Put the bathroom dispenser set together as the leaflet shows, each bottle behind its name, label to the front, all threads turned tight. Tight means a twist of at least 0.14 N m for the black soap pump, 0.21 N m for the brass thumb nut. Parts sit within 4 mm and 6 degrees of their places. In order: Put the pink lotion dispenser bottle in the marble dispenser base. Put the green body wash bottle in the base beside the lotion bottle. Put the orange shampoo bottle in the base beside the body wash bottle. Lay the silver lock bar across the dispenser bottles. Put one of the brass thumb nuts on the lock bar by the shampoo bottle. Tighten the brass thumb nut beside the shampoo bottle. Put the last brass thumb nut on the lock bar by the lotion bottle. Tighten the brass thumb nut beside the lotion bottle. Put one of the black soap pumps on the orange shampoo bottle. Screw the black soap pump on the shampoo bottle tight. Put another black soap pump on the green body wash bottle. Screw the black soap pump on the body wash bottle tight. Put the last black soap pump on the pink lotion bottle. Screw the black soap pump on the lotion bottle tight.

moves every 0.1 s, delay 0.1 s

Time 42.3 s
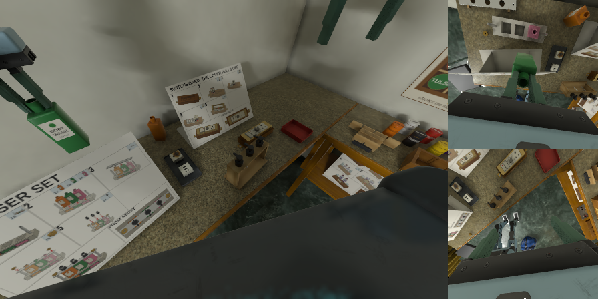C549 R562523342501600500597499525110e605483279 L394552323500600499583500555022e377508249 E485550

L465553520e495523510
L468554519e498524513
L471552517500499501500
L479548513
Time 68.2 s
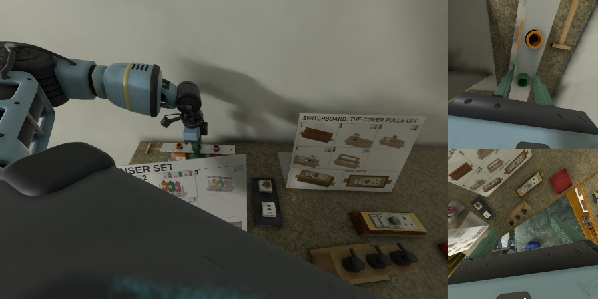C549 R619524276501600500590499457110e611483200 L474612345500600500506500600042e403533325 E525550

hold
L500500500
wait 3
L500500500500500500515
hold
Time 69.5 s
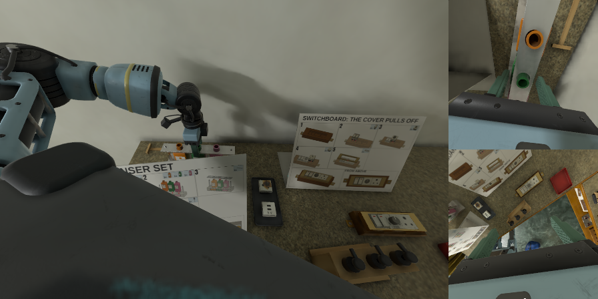C549 R619524276501600500590499457110e611483200 L474612346500600500506500600057e403533325 E525550

L494481496500495500500
L485478491500490500494e481491489
L471481484500480500496e468495481
L459488479500471500500e458502473
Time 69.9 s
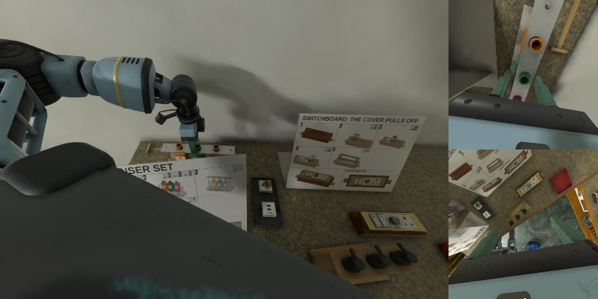C549 R619524275500600500590499457110e611483200 L469604343500600500495500600047e395530320 E525550

L450498479500464500500e453511466
L445507482500461501500
L446519487499461501500
L449527494500463501500
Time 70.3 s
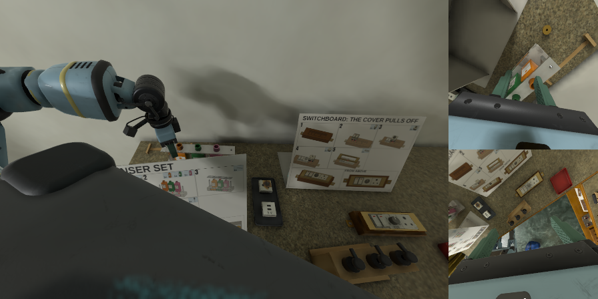C549 R619524276500600500590499457110e611483200 L448604335500600500444500583047e375538304 E525550

L454537500500466501500
L460543505500471500500
L467544507500476500500
L474539507500481501500
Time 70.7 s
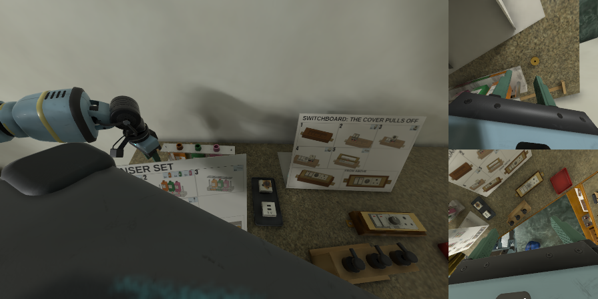C549 R619524276500600500590499457110e611483200 L429621335501600500412501547047e367545293 E525550

L483529505500488501500
L492518503501495500500
L498508501
L500502500500500500500
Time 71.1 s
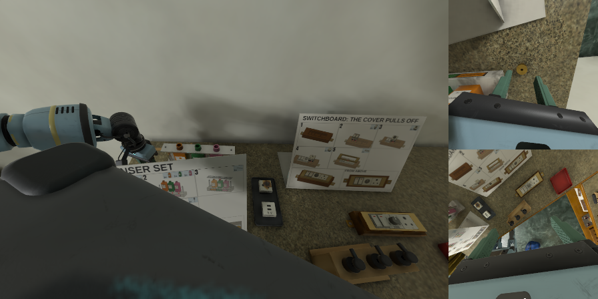C549 R619524276500600500590499457110e611483200 L422632337500600500406500534047e367545293 E525550

hold
hold
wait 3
L501503500
L501508500
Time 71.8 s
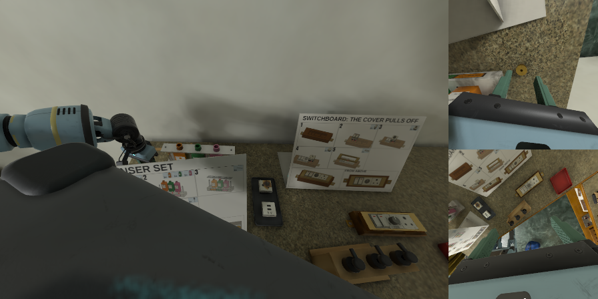C549 R619524276501600500590499457110e611483200 L422632337500600500406500534047e367545294 E525550

L501515499500499500500
L502519499
L502520500
L501517500e505505506
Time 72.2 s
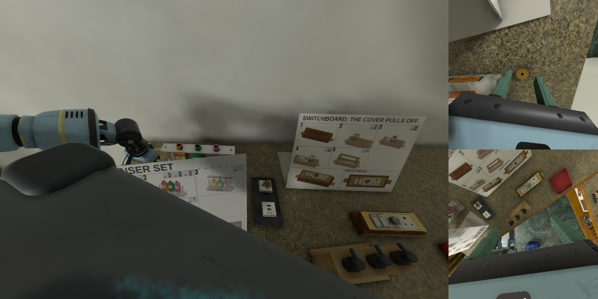C549 R619524276501600500590499457110e611483200 L423639337500600500406500533047e370546298 E525550

L500511499501500500500
L500506499
L500502500
hold
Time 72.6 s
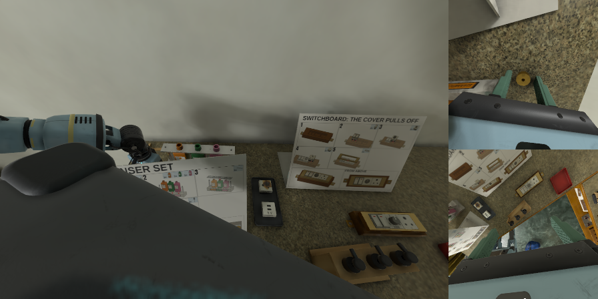C549 R619523275501600500590499457110e611483200 L424643337500600501406500533047e370547298 E525550

hold
L500500500500500500494
hold
hold
L500500500500500500494
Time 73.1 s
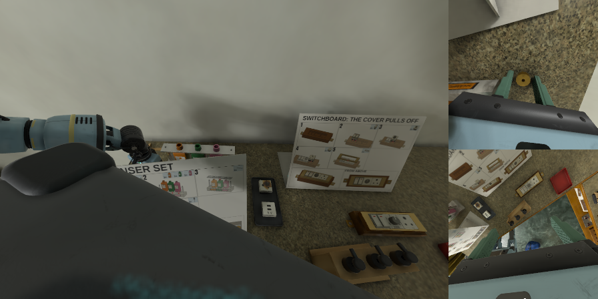C549 R619523275501600500590499457110e611483200 L423643337500600501406500533041e370547298 E525550

hold
L500500500500500500494
hold
L500500500500500500494
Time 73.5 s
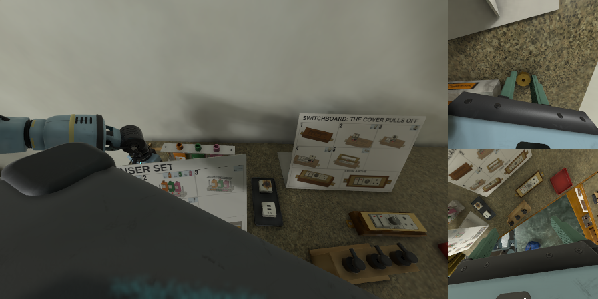C549 R619523275500600500590499457110e611483200 L423643337500600501406500533029e370547298 E525550

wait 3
L500500500500500500494
hold
hold
L500490500
L500478500500499500500
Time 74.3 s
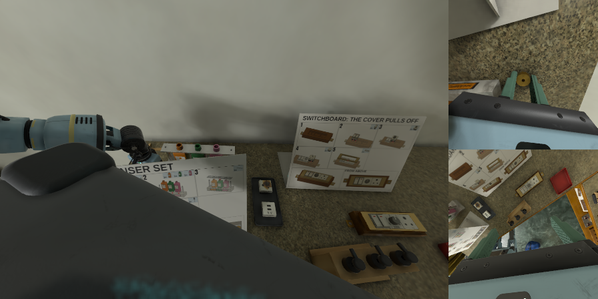C549 R619523275500600500590499457110e611483200 L423643337500600501406500533027e370547297 E525550

L503462498500492500500
L507450496500482500500
L511444494499468500500
L515446494499455500500
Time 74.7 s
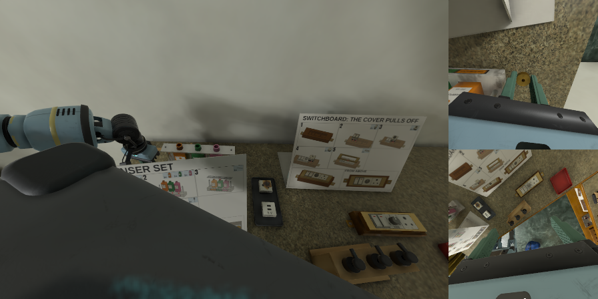C549 R619523275500600500590499457110e611483200 L425625336500600501401500514027e366545291 E525550

L518454498499449501500
L519462503499446501500
L520472510499445500500
L519479517500444500500
